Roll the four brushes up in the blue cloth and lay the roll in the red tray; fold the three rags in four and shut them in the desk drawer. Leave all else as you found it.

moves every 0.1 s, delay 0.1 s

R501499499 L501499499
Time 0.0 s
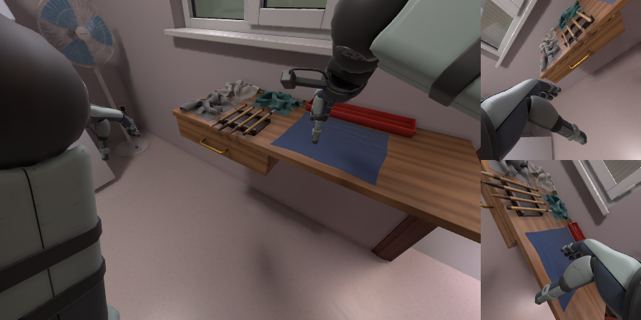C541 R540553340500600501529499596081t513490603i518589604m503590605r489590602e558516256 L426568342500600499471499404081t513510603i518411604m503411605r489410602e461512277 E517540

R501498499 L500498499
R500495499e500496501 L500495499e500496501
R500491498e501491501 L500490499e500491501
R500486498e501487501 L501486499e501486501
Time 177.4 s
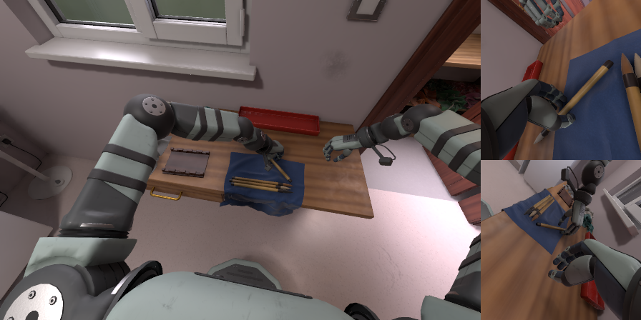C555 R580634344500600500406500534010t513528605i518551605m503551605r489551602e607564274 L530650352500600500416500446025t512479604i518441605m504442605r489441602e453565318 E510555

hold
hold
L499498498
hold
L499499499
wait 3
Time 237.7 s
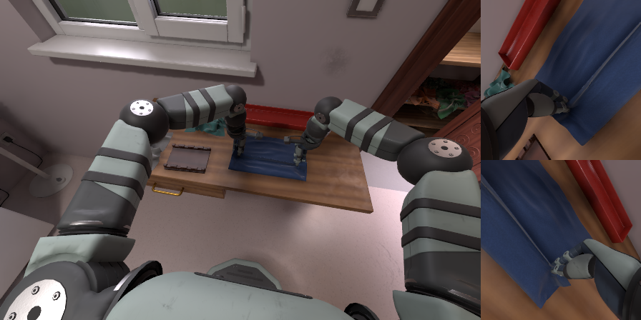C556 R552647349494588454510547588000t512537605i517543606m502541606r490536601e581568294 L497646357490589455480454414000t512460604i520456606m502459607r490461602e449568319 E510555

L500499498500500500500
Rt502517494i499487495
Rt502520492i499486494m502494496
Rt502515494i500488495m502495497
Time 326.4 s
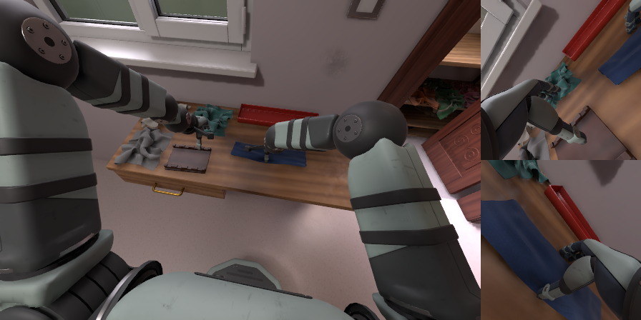C555 R526650365500600501517499598076t513495604i518584606m503584605r490584602e546552297 L465629363501600500483500401081t512511603i518411604m504410605r489409602e441524300 E510555

hold
hold
Rt500502500i500497499m500497500r500497500
Rt500506501i500498500m500498500r500494500
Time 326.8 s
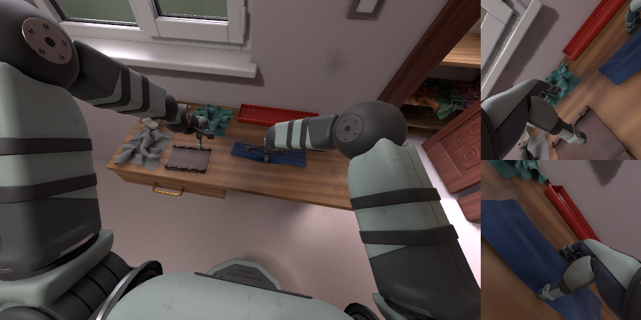C555 R526650365500600501517499598076t513495604i518584606m503584605r490584602e546552297 L465629363501600500483500401081t512511603i518411604m504410605r489409602e441524300 E510555

Rt500512502i500495501m500496501r500494500
Rt500519501i500492502m500493501r500495500
Rt501522500i500489501m500491500
R501502499
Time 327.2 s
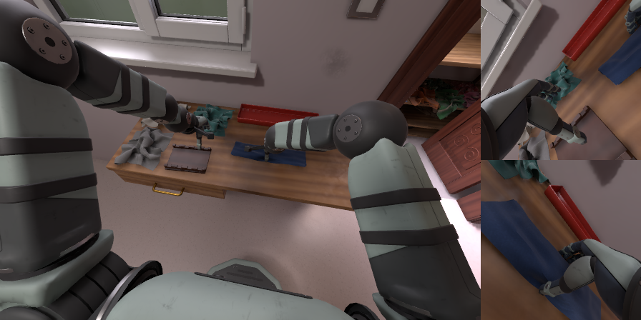C555 R526650365500600501517499598064t512503606i517578606m504581605r490578602e546552298 L465629363501600500483500401081t512511603i518411604m504410605r489409602e441524300 E510555

Rt501514498i500492499m500494500r500497500
R501501499t501510498m500495500r500494500
Rt501511498i500491499m500494500r500493500
Rt500508498i500493499r500493500
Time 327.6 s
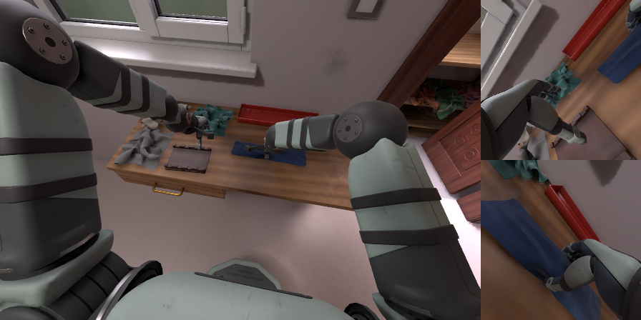C555 R526650365500600501517499598048t513513605i518573606m504574605r490574602e546552298 L465629363501600500483500401081t512511603i518411604m504410605r489409602e441524300 E510555

Rt500507499m500495500r500493500
Rt500505499i500496500r500493500
R500501498i500499500m500497500
Rt500497500r500499500
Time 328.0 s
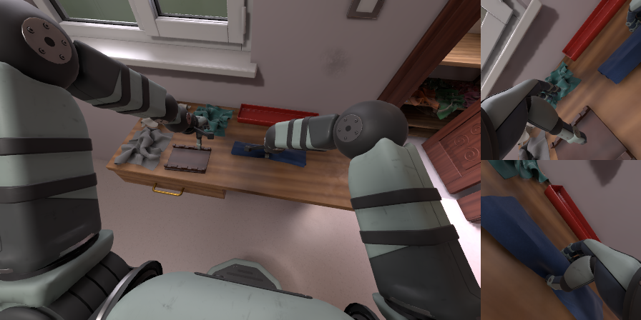C555 R526650365500600501517499598038t513518604i518567605m504570605r490567602e546552297 L465629363501600500483500401081t512511603i518411604m504410605r489409602e441524299 E510555

Rt500494501i500501500m500499500r500502500
Rt500493501r500503500
hold
R501502499t500495500i500501500
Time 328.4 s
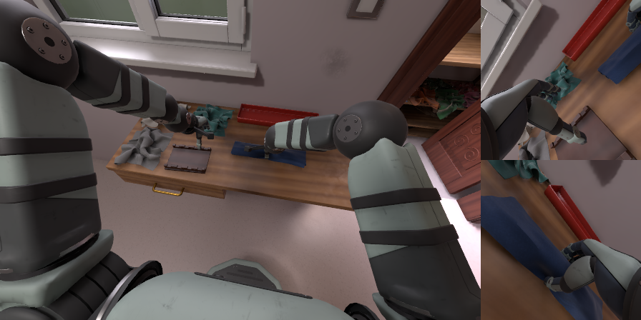C555 R526650365500600501518499598042t513514604i517568605m504569605r490568602e546552297 L465629363501600500483500401081t512511603i518411604m504410605r489409602e441524299 E510555

Rt500499500i500498500m500497500r500498500
R501501498t500507499i500497500m500499500r500494500
Rt501515498i500493500m500497500
Rt501521496i500489499m500495499
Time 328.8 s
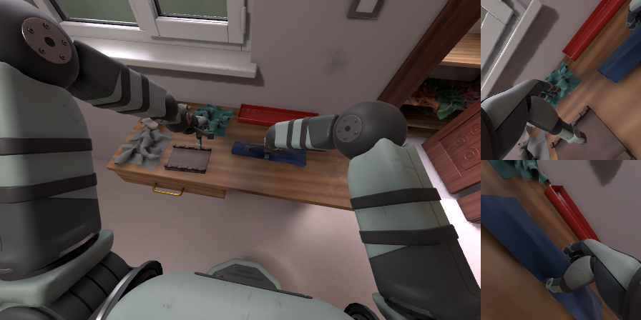C555 R526650365500600501517499598042t513513604i518567605m504567605r490566602e546552297 L465629363501600500483500401081t512511603i518411604m504410605r489409602e441524300 E510555

Rt501518496i500488498m500494499r500496500
Rt501511497m500495499r500495500
Rt501507499i500491499m500495500r500494500
Rt500501500i500495499m500497500r500495500
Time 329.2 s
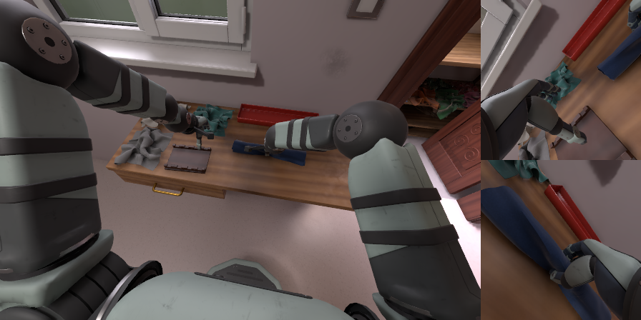C555 R526650365500600501518499598017t514530601i518559604m504562604r490561602e546552297 L465629363501600500483500401081t512511603i518411604m504410605r489409602e441524299 E510555

R500501498t499499501i500497500r500495500
Rt499497501
Rt499497502i500499501m500500501r500497500
Rt500497501
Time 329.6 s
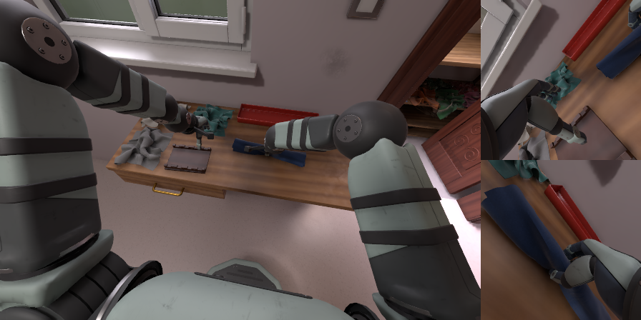C555 R526650365500600501518499598016t513529602i518557604m504559604r490557602e546552297 L465629363501600500483500401081t512511603i518411604m504410605r489409602e441524299 E510555

hold
Rt500497500i500501500r500501500
Rt499495500r500503500
Rt499495500i500502500r500504500
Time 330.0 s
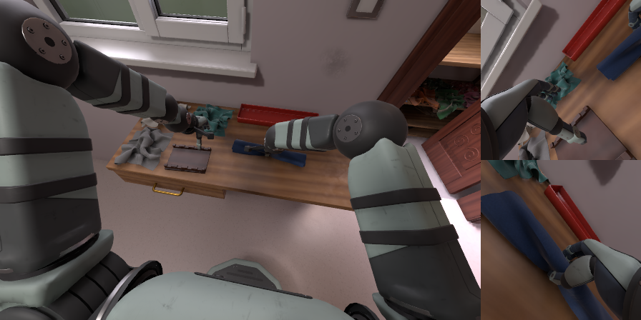C555 R526650365500600501518499598019t513526604i518557605m504559605r490555602e546552297 L465629363501600500483500401081t512511603i518411604m504410605r489409602e441524300 E510555

R501501499t500495501
Rt500496501i500502501
hold
Ri500502501
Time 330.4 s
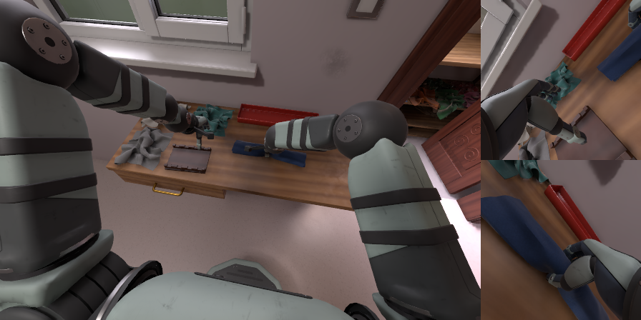C555 R526650365500600501517499598024t513521604i518558605m504559605r490559602e546552297 L465629363501600500483500401081t512511603i518411604m504410605r489409602e441524300 E510555

hold
R500501498500500499500
hold
Ri500503500
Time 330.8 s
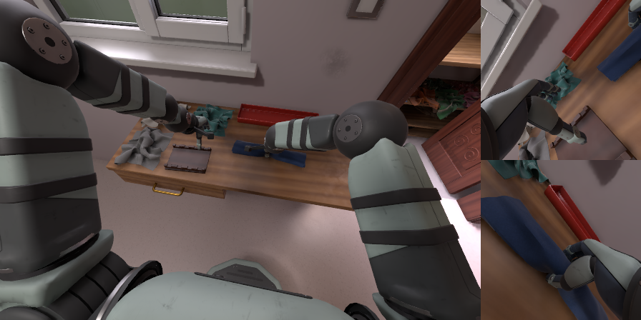C555 R526650365500600501517499598026t513520604i518558605m504559605r490559602e546552297 L465629363501600500483500401081t512511603i518411604m504410605r489409602e441524300 E510555

R501501499
hold
hold
hold
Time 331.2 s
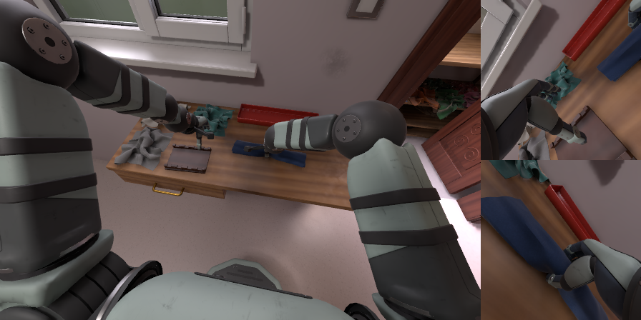C555 R526650365501600501517499598027t513520604i518559605m504559605r490559602e545552297 L465629363501600500483500401081t512511603i518411604m504410605r489409602e441524300 E510555

hold
Ri500501500
hold
hold
hold
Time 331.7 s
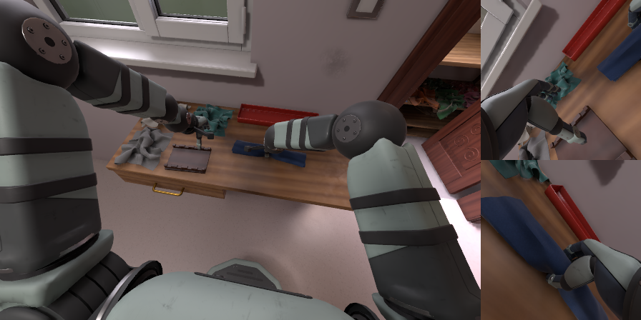C555 R526650365501600501517499598027t513520604i518560605m504559605r490559602e545552297 L465629363501600500483500401081t512511603i518411604m504410605r489409602e441524300 E510555

Ri501500500
Rt499499501i501500501
Rt499500501
hold
Rt499500500i500499500
hold
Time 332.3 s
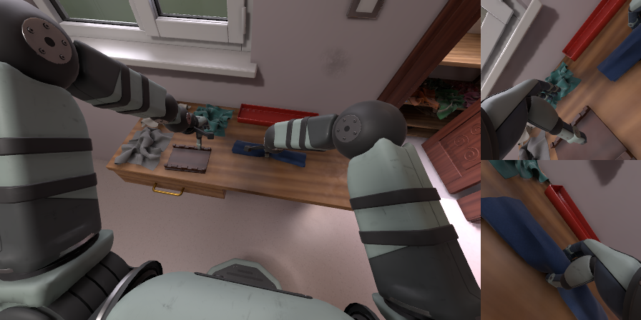C555 R526650365501600501517499598027t513520605i518559606m504559605r490559602e545552297 L465629363501600500483500401081t512511603i518411604m504410605r489409602e441524300 E510555

R501502499
Rt499500499
Ri499499499
hold
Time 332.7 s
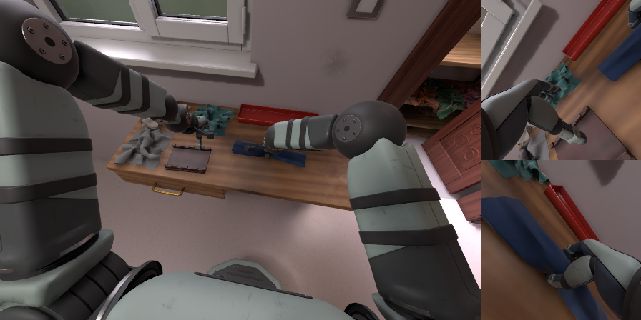C555 R526650365501600501518499598027t513519605i518559606m504559605r490559602e545552297 L465629363501600500483500401081t512511603i518411604m504410605r489409602e441524300 E510555

hold
hold
hold
Rt501500500
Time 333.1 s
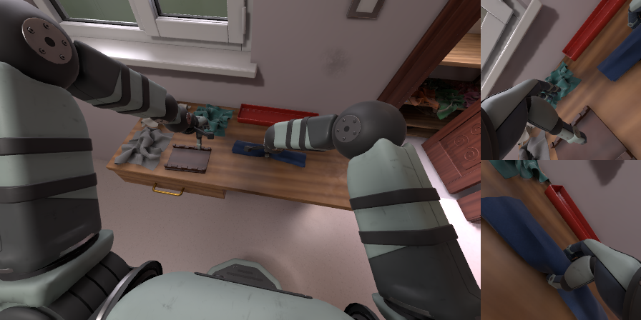C555 R526650365501600501517499598026t512520604i517559605m504559605r490559602e545552297 L465629363501600500483500401081t512511603i518411604m504410605r489409602e441524300 E510555

hold
Rt501501500
Rt501504500i500499500m500499500r500497500
Rt501509498i500496499m500498499r500495500
Rt502515497i500493499m500496499
Rt501511497r500497500
Rt500505499i500496499r500497500
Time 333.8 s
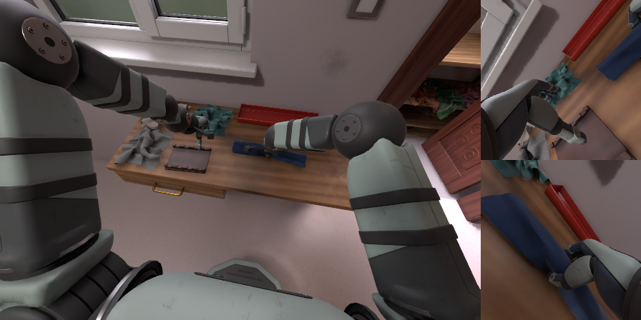C555 R526650365501600501517499598021t513524604i517557605m504557604r490556603e545552298 L465629363501600500483500401081t512511603i518411604m504410605r489409602e441524300 E510555

Rt500500501i500497500r500497500
Rt500498501i500498500m500500501
Rt500498501
Rr500498499
